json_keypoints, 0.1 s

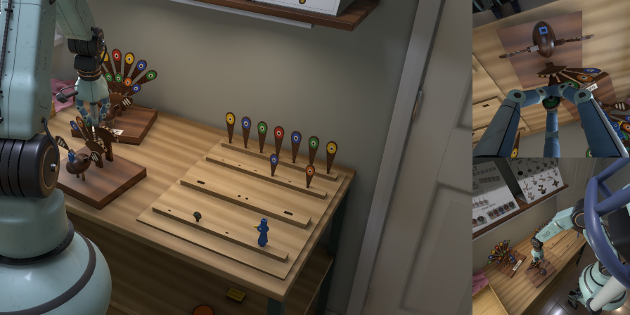R 421 227 197, 8 11 -99, 71 69 13, 0, tips 0 -7 144, 7 0 144, -7 6 146. Base. Camera -496 -694 919, 74 38 -56, 47 -88 3
{"arm": {"points": [411.8, 214.2, 315.8, 413.8, 220.4, 195.5, 428.0, 234.2, 198.2], "thumb": [0.0, -7.5, 144.2], "index": [6.8, 0.2, 143.5], "middle": [-6.9, 6.1, 145.7]}, "base": [0.0, 0.0, 0.000]}

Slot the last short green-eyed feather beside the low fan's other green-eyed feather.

{"arm": {"points": [413.1, 215.7, 311.7, 408.4, 215.2, 190.3, 435.8, 242.2, 195.3], "thumb": [0.0, 10.0, 133.1], "index": [-16.7, -9.1, 125.6], "middle": [18.5, -11.2, 124.0]}, "base": [-0.1, 0.0, 0.000]}
